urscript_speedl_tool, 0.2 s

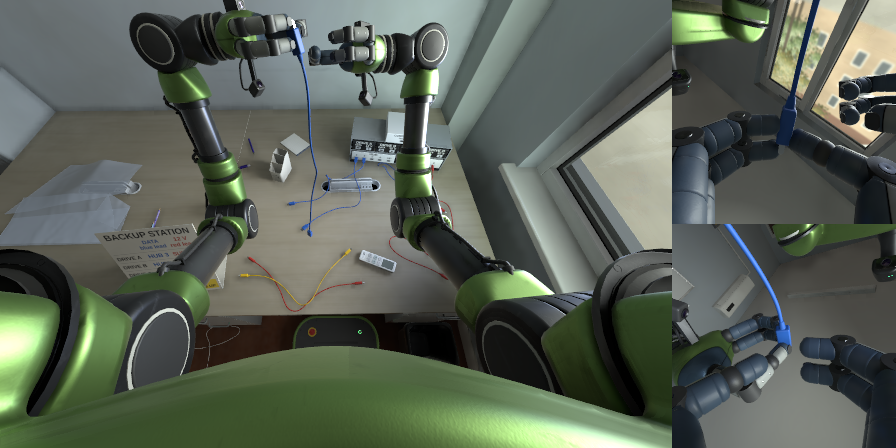R -22 178 396, -62 -38 -68, 78 -40 -49, 25, tips 0 -22 130, 12 21 131, -12 20 130. L -52 144 364, 80 -25 -55, 59 19 78, 5, tips 0 12 129, 12 -11 130, -12 -10 130. Base. Head 0 62. Camera 1654, 0 88 47, 100 0 0

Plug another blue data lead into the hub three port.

speedl(in_tool([0.000, -0.005, 0.004, 0.00, 0.00, 0.00]), a=5) # right
rq_move(205) # right
set_thumb([0.000, 0.000, 0.000]) # right
set_index([0.000, 0.000, 0.000]) # right
set_middle([0.000, 0.000, 0.000]) # right
speedl(in_tool([0.000, -0.003, -0.005, 0.00, 0.00, 0.00]), a=5) # left
rq_move(255) # left
set_thumb([0.000, 0.000, 0.000]) # left
set_index([0.000, 0.000, 0.000]) # left
set_middle([0.000, 0.000, 0.000]) # left
set_base([-0.012, -0.003, 0.17])
set_head([0.00, 0.00])
